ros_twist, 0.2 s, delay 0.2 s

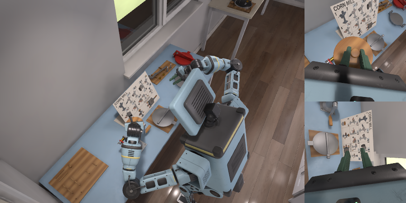R 477 -226 403, 57 48 -67, 69 16 71, 30. L 503 186 357, 47 -52 -72, -74 -67 0, 24. Base. Camera -39 710 1561, 36 -48 -80, -81 -59 -1

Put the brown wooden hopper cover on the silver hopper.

right_twist: {linear: {x: 0.000, y: 0.000, z: 0.000}, angular: {x: 0.00, y: 0.00, z: 0.00}}
right_gripper: {position: 0.030}
left_twist: {linear: {x: -0.002, y: -0.006, z: -0.043}, angular: {x: 0.01, y: 0.01, z: 0.00}}
left_gripper: {position: 0.000}
cmd_vel: {linear: {x: 0.000, y: 0.000}, angular: {z: 0.00}}
